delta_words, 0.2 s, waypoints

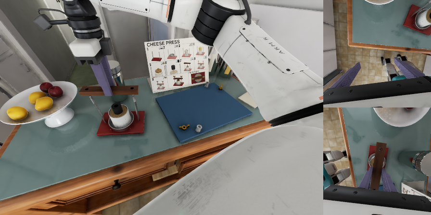R -185 249 333, -2 100 0, -6 0 100, 32. L -376 227 17, 0 100 0, 86 0 52, 128. Base. Head -31 46. Camera 456, 0 72 69, 100 0 0

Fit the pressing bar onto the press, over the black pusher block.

R down 7 tipright 1 close 6 B500500500
